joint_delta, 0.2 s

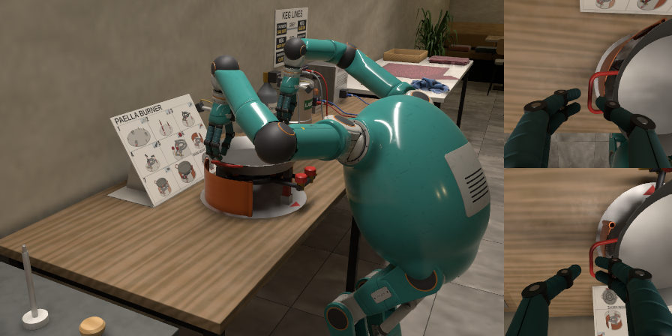R joints 144 37 -72 96 112 -96 -12, 409 63 223, 9 1 -100, -25 97 -1, 19, tips 0 -19 145, 12 18 147, -12 18 146. L joints 136 129 -77 121 -67 107 -51, 326 454 211, 9 1 -100, 23 -97 2, 21, tips 0 20 145, 12 -18 147, -12 -18 147. Torso joints 351. Base. Camera -632 1361 650, 64 -69 -34, -73 -68 1

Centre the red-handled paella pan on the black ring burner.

R533537531534550469524499t500500500i500500499m500500500 L410491625432532543463499t500499500i500500500m500501500
